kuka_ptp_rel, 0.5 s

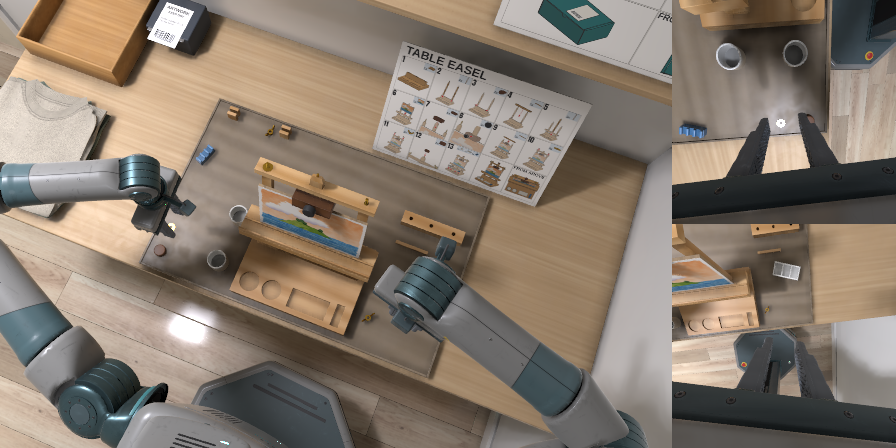R joints 130 41 -89 117 -51 100 91, 424 -179 366, 0 0 -100, -20 -98 0, 34. L joints 122 68 -118 130 102 -85 -23, 434 358 126, -3 0 -100, -99 -15 3, 44. Torso joints 613. Camera 235 -135 1455, 25 12 -96, 43 -90 0

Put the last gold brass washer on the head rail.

L: PTP_REL {A1 -2.28, A2 3.14, A3 -4.12, A4 -1.83, A5 -6.22, A6 3.64, A7 -3.32}
